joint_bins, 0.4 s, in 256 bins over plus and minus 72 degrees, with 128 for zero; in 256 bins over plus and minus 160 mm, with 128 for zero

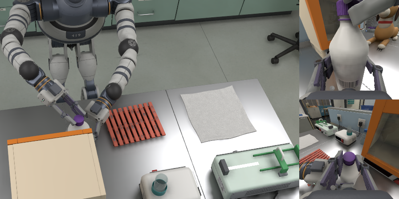R joints 129 19 92 36 -57 -50 -32, 721 -100 211, 67 60 -44, 67 -74 0, 34. L joints 107 0 107 33 -68 -22 -40, 731 -91 99, 68 -70 -20, -72 -69 0, 79. Torso joints 379. Camera 1680 -242 1512, -59 25 -77, 25 96 12

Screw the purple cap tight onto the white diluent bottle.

146 134 92 165 99 155 200 53 128 128 128 128 128 128 128 148 128
